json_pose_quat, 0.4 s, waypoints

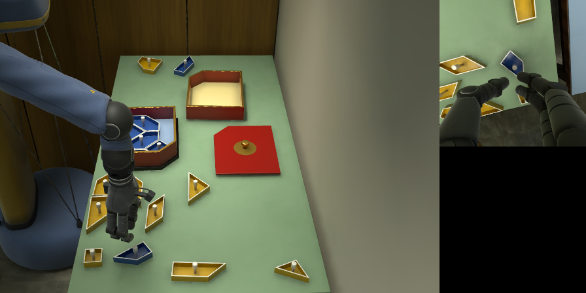R 342 -924 908, 0 1 -100, -50 -86 -1, 14, tips 0 -19 177, 15 18 178, -15 17 178. Base. Camera 350 -1903 1955, 19 76 -62, 97 -23 2
{"arm": {"position": [0.342, -0.924, 0.908], "rotation": [0.004, -0.965, 0.261, 0.003], "gripper": 0.014, "thumb": [0.000, -0.019, 0.177], "index": [0.015, 0.018, 0.178], "middle": [-0.015, 0.017, 0.178]}, "base": [0.000, 0.000, 0.000]}

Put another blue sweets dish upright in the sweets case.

{"arm": {"position": [0.362, -0.939, 0.874], "rotation": [0.003, -0.965, 0.261, 0.000], "gripper": 0.013, "thumb": [0.000, -0.018, 0.177], "middle": [-0.015, 0.016, 0.178]}}
